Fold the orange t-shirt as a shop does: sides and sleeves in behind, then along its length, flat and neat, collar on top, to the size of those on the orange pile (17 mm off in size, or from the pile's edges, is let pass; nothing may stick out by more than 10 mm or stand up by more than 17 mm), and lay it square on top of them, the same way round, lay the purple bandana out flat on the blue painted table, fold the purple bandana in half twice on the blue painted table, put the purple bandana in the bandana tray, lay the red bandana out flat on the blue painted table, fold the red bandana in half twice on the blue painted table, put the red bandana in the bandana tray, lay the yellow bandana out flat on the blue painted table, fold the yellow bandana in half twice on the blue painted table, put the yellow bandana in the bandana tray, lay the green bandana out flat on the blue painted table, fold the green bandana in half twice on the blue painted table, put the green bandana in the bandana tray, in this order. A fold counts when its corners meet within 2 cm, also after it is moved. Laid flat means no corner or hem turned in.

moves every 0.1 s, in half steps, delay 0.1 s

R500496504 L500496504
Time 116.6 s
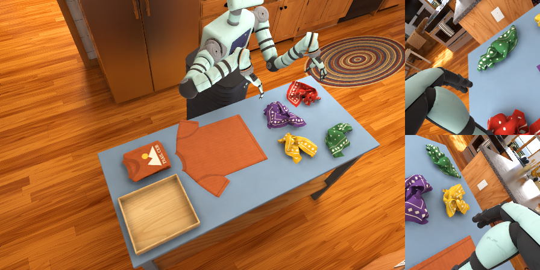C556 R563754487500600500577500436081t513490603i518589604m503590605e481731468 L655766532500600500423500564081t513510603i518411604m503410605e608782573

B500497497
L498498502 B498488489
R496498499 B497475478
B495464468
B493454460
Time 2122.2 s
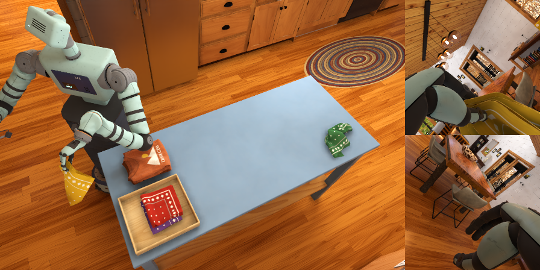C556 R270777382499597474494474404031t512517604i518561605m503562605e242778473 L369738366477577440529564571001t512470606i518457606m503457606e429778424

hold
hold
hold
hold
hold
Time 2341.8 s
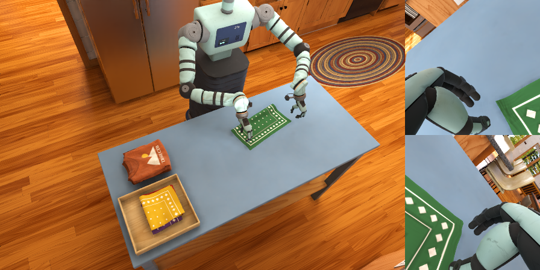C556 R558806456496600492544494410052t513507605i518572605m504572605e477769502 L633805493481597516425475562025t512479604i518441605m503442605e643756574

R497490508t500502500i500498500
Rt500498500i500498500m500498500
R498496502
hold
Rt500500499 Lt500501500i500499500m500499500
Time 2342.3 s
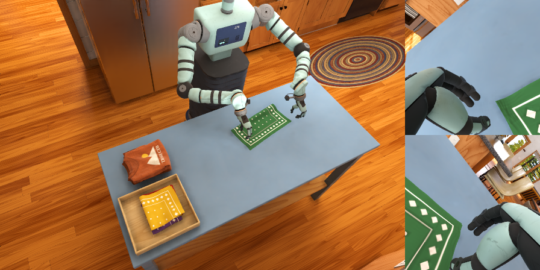C556 R557804457499600490547492412048t513510605i518570605m504571605e475769502 L633805493481597516425475562025t512479604i518441605m503442605e643756574

R503496506500498500500t500504500i500495500m500495500 L499496504t500505500i500496500m500496500
R509494511t500505500 L501494508498502498500
R519490520500496498500t500505500i500495500m500495500 L506490513496506497500
R528488529498494496500t500504500i500496500m500495500 L508486519493510495500
R537486538498492496500t500504500m500499500 L511482525491512495500
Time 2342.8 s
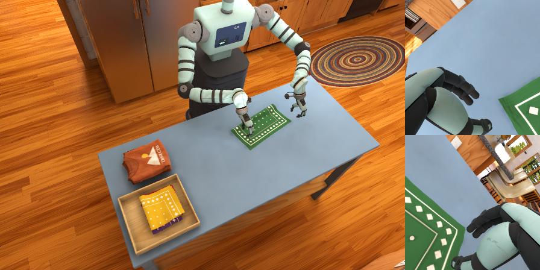C556 R560803460500600490549491413039t513514604i518565605m504566605e476770503 L634804495483598514427478565033t512484604i518438605m503438605e644756576

R544484547497490494500t500501500m500498500 L512480531489516493500
R549482550497488494500t500504500i500497500m500498500e528502501 L516478534489518493500
R553482554497486494500t501509498i500493498m500496499e532500502 L519476536489520491500
R555484556497486494500t500500501i501500500m500499500e537504505 L519474538487520492500
R555486556497486492500t500498500i500502500e539504507 L519472540485522492500
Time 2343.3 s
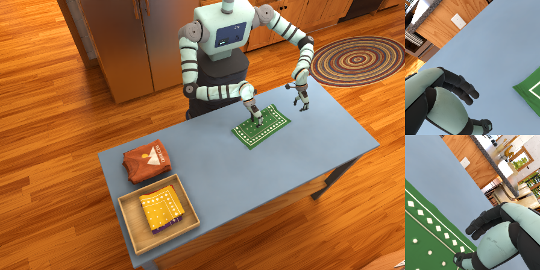C556 R574799473506599488558486420027t513520604i518559605m504561605e483771504 L639799503492600505438491578034t512484604i518437605m503438605e652755589

R553488554497488492500 L519472542485522490500
R549490552497488494500 L521472542487522490500
R547494551495486495500t500499500 L519474542487522492500
R547500551495486495500 L517474540487522492500
R547504551495486495500 L517476536487520492500
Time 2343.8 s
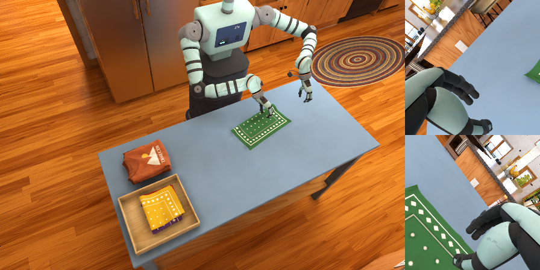C556 R589797487513598485566480428033t513516604i518563605m504562605e493773506 L645792514501600492456508589034t512484604i518437605m503438605e659750608

R549508552495486493500e532502512 L516478532489518491500
R549510552495486493500 L514480529491514493500
R547512553495484493500 L511482525491512495500
R544514549495486493500 L506486517494510497500
R540516545495488495500 L503490512496506497500
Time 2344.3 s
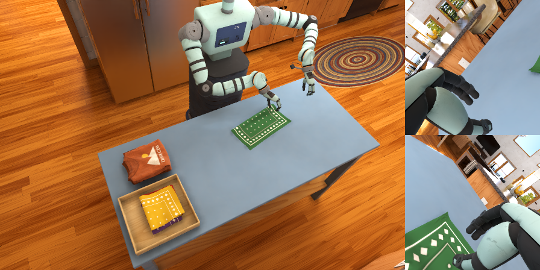C556 R604801502521596483574473439034t513516604i518563605m504562605e503775511 L650787522506598482470519594034t512484604i518437605m503438605e661743622

R531516536498490496500 L501492508498504498500
R521514526498494496500
R512516519
R506516513500498498500
R501516508
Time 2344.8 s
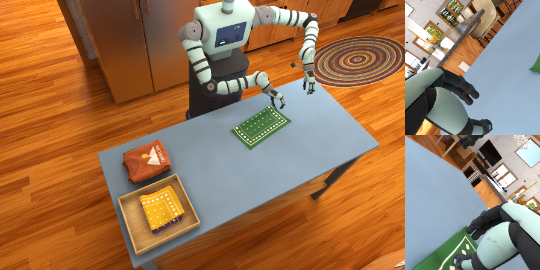C556 R611806510525595482577469444034t513516604i518563605m504562605e509777516 L651786523506598480473521594034t512484604i518437605m503438605e661741625

R499518506e504500501
R499518506
R500516504
R500512504
R499508504
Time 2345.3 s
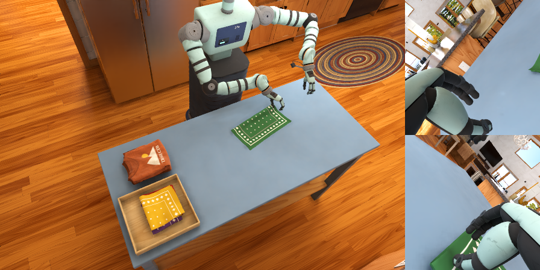C556 R612812511525595482577469445034t513516604i518563605m504562605e509778517 L651786523506598480473521594034t512484604i518437605m503438605e661741625

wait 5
R496496500 L496496500
hold
R496498500
hold
hold
hold
